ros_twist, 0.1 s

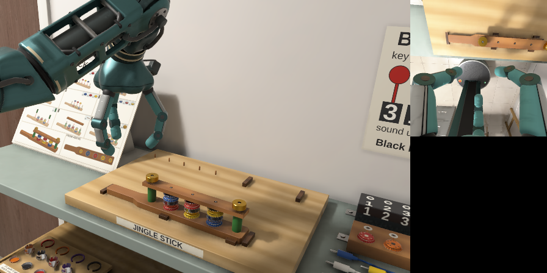R 467 -44 193, 0 0 -100, -43 -90 0, 70, tips 0 -44 151, 38 22 151, -38 22 151. Base. Camera 17 -461 414, 82 46 -33, 50 -86 5

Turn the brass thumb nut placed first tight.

finished: true
